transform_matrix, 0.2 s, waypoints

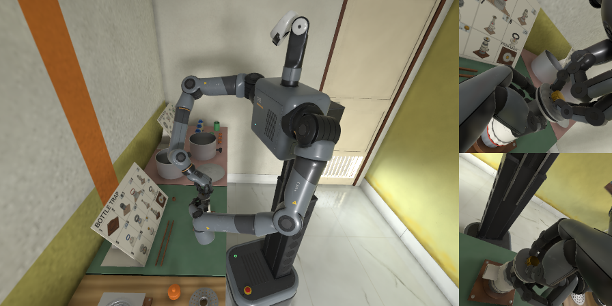R 368 -76 219, -1 0 -100, -84 55 1, 14, tips 16 32 122, 25 63 124, 6 62 123, -13 40 63. L 370 -75 164, -63 -76 -17, -78 60 20, 14, tips 16 -25 123, 25 -64 124, 6 -45 63, -14 -43 57. Base. Camera 501 663 930, -28 -79 -54, -95 30 4
right matrix: -0.545 -0.838 -0.007 0.368 -0.838 0.545 -0.001 -0.076 0.005 0.005 -1.000 0.219; gripper: 0.014; thumb: 0.016 0.032 0.122; index: 0.025 0.063 0.124; middle: 0.006 0.062 0.123; ring: -0.013 0.040 0.063
left matrix: 0.050 -0.777 -0.628 0.370 -0.252 0.599 -0.760 -0.075 0.966 0.196 -0.166 0.164; gripper: 0.014; thumb: 0.016 -0.025 0.123; index: 0.025 -0.064 0.124; middle: 0.006 -0.045 0.063; ring: -0.014 -0.043 0.057
base: 0.000 0.000 0.000

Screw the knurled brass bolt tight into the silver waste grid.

right matrix: -0.862 -0.507 -0.008 0.367 -0.507 0.862 0.011 -0.075 0.002 0.013 -1.000 0.220; gripper: 0.000; thumb: 0.018 0.044 0.120; index: 0.024 0.055 0.122; middle: 0.006 0.057 0.122; ring: -0.013 0.040 0.061
left matrix: 0.050 -0.777 -0.627 0.370 -0.251 0.598 -0.761 -0.074 0.967 0.196 -0.165 0.164; gripper: 0.000; thumb: 0.019 -0.037 0.121; index: 0.024 -0.053 0.120; middle: 0.006 -0.044 0.064
